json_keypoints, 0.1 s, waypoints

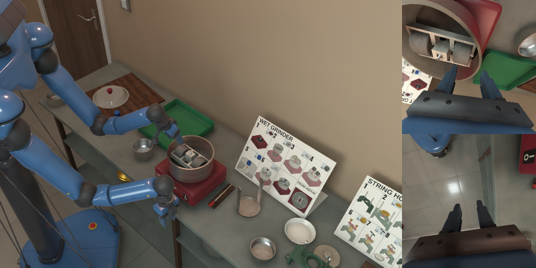R 568 -269 917, 0 0 -100, 73 68 0, 36. L 605 100 1017, 32 25 -91, -71 70 -6, 54. Base. Camera 656 -1190 2278, 4 72 -69, 100 -5 0
{"right": {"points": [567.6, -268.8, 1037.2, 547.1, -288.1, 917.2, 588.5, -249.8, 917.2]}, "left": {"points": [566.5, 70.5, 1126.6, 579.1, 125.6, 1014.6, 631.6, 74.2, 1019.3]}, "base": [0.0, 0.0, 0.000]}

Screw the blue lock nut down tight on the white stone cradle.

{"right": {"points": [567.4, -268.1, 1038.2, 547.0, -287.5, 918.2, 588.4, -249.3, 918.2]}, "left": {"points": [523.6, 128.1, 1116.2, 532.8, 178.9, 1001.7, 590.7, 134.2, 1010.3]}, "base": [0.1, 0.3, -0.001]}
